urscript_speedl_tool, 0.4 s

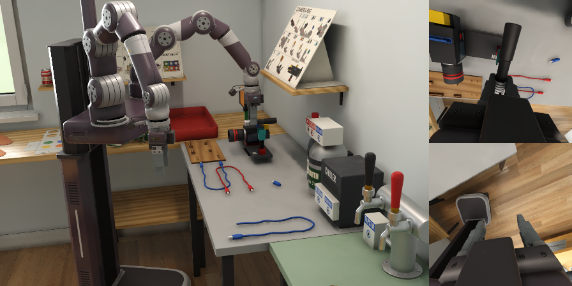R -183 538 1420, 0 100 1, -7 1 -100, 71. L 138 579 2028, 0 100 -8, 16 -8 -98, 24. Base. Camera 766, -1 31 95, 100 4 0

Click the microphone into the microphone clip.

speedl(in_tool([-0.001, 0.000, 0.000, 0.00, 0.00, 0.00]), a=5) # right
rq_move(62) # right
speedl(in_tool([0.011, 0.004, 0.010, -0.01, 0.00, 0.00]), a=5) # left
rq_move(254) # left
set_base([0.000, 0.000, 0.000])
